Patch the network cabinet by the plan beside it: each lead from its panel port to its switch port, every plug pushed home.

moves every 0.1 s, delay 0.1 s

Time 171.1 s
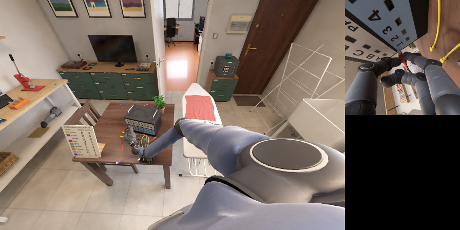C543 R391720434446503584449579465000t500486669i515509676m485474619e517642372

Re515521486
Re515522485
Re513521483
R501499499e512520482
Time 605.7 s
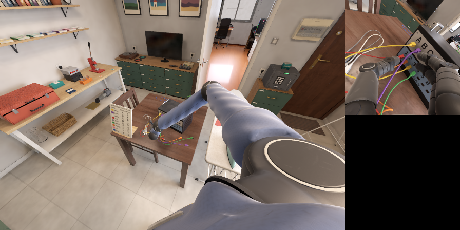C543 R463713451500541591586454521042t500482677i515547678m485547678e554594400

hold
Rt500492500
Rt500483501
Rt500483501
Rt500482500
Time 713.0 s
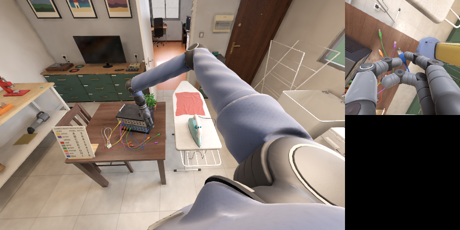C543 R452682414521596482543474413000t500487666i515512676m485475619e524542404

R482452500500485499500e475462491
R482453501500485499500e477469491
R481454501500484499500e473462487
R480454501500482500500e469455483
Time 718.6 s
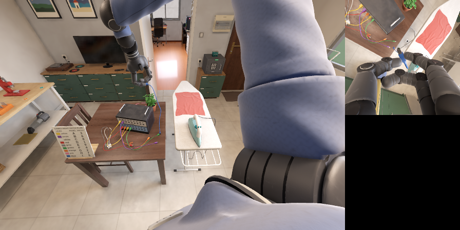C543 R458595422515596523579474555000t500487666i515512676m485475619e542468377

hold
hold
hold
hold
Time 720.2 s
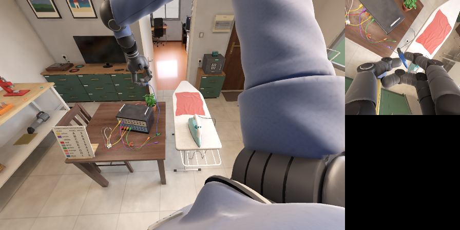C543 R458595422515596523579474555000t500487666i515512676m485475619e542468377

hold
hold
R500500495
R501503490
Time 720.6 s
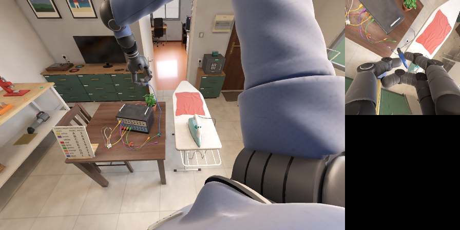C543 R458595422515596523579474555000t500487666i515512676m485475619e542468377

R502507482500499501500
R504511475
R505516470500500500500
R504520468e498507505
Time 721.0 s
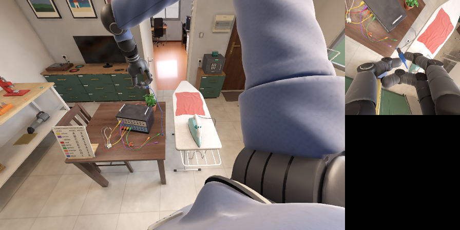C543 R459599414514596524579474556000t500487666i515512676m485475619e544470378

R502525471500499500500e495509507
R500530475500498500500e494513510
R499534480499498500500e491518512
R498536484499497500500e490523515
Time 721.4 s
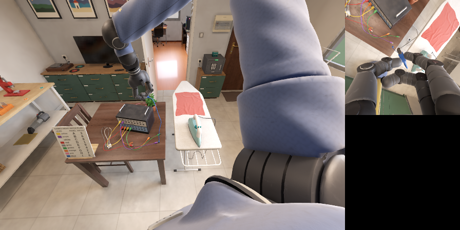C543 R460611403514596524578474557000t500487666i515512676m485475619e540474381

R495536486500497500500e494534522
R494536486500497500500e493538523
R492536487500497500500
R489534488500497501500
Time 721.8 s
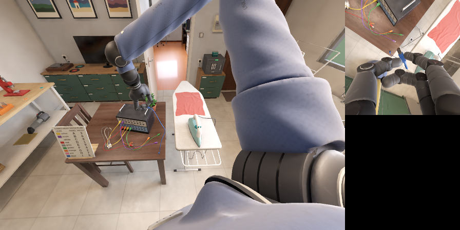C543 R458627398514596524575474560000t500487666i515512676m485475619e535486388

R485533487500496501500
R482533488500496500500
R480531489500496500500
R478531490500496501500e480538513
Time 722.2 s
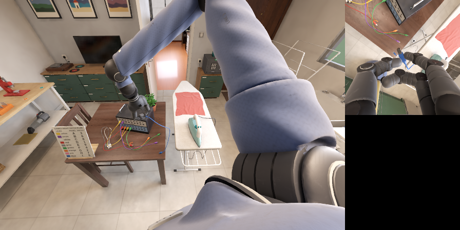C543 R452642393513596524572474564000t500487666i515512676m485475619e524496392

R477530491500496501500e481540513
R476530492501497501500e476533508
R474528493501496501500
R473528493500496500500
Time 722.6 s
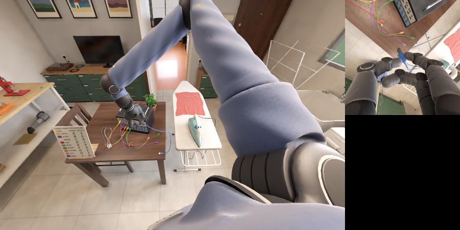C543 R442656390511596525569474568000t500487666i515512676m485475619e513510395

R473527494500496500500
R473527495501496501500
R473527495501496501500e481537504
R474527495500497501500e484542505
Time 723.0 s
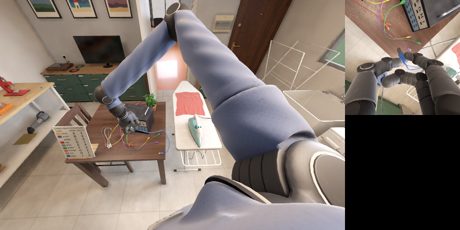C543 R431668389510596526565474572000t500487666i515512676m485475619e502521395

R475528496500497501500
R473528496500497501500
R472527495501496500500
R472527495501496500500
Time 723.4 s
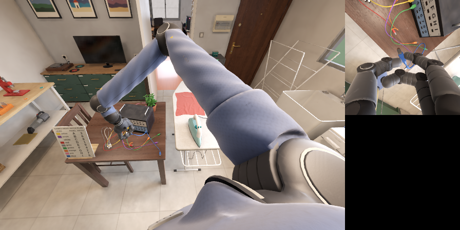C543 R419681387508596526562475575000t500487666i515512676m485475619e491534393

R473527495500497501500
R474527496500497501500e484534496
R474528496500497501500e485541496
R474528497501497501500
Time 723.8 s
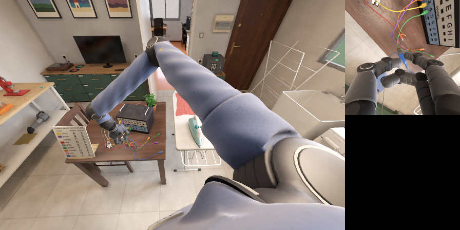C543 R408693386507596526558475578000t500487666i515512676m485475619e483547391

R473527497501497501500
R472527495501496500500
R473528495501496500500
R473528495500497501500e481530487
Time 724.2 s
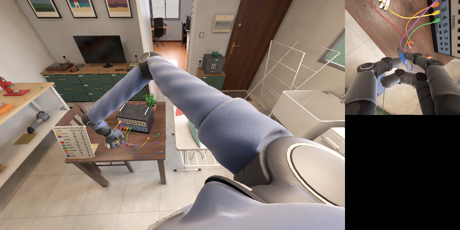C543 R396705385506596527554474580000t500487666i515512676m485475619e472558385

R474528496500497501500e487541489
R475529497501497501500e489543488
R476530497501497501500
R475528497501497501500
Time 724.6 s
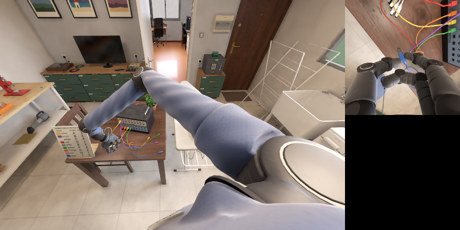C543 R386718384505596527551475582000t500487666i515512676m485475619e466573380

R475529495500496501500
R474528495500496501500
R473528496501497501500
R473527496501498501500e481534473
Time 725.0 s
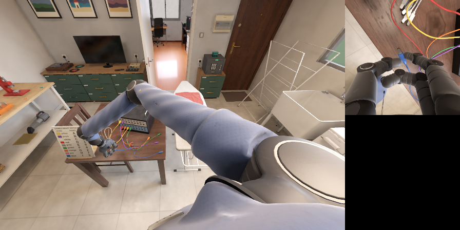C543 R375731383504596526547475585000t500487666i515512676m485475619e457584370

R475524497e485538474
R481521498e486532475
R487513499
R492507498501499501500
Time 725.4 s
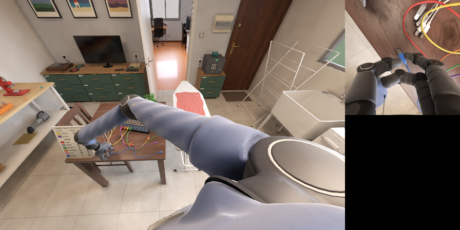C543 R365742382503596526546475585000t500487666i515512676m485475619e451596360

R496502499
R498501498
hold
hold
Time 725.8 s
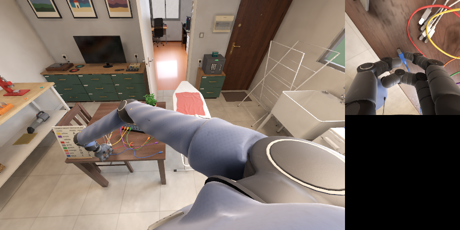C543 R363743382502596527545475586000t500487666i515512676m485475619e450597359

hold
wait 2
R501498500
hold
hold
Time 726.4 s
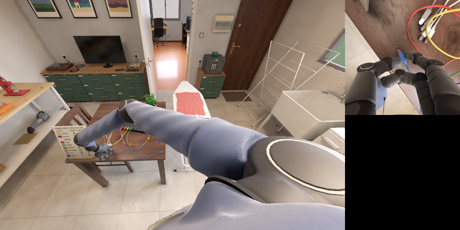C543 R364743383502596527545475585000t500487666i515512676m485475619e450597359

hold
R498498498
R494497498
R488494498
R483493499
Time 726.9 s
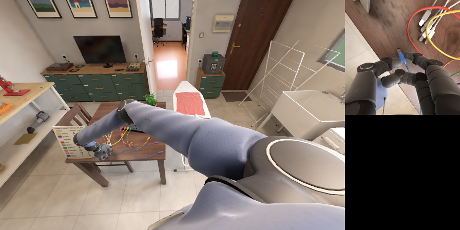C543 R362743382502596527545475586000t500487666i515512676m485475619e448597357

R482497499
R483503498
R489503499
R494501500
